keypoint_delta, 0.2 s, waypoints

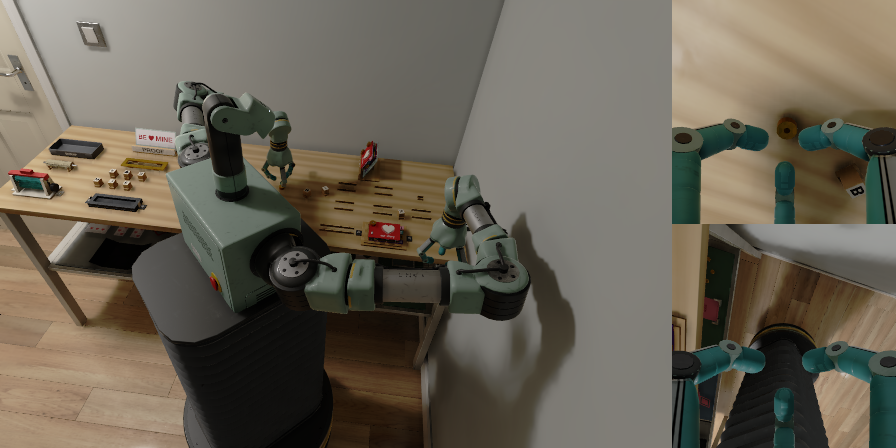R 321 824 731, 0 100 0, -34 0 -94, 36, tips 0 -26 133, 23 13 133, -22 13 133. L -158 955 1218, 0 100 0, 66 0 75, 30, tips 0 23 133, 20 -12 133, -20 -11 133. Base. Camera 990, 3 69 72, 100 -5 0

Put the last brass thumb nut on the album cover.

R500500500499500496502500505t500500500i500500500m501500500 L501499499504501504498501497t500500500i499500500m500500500 B500500500
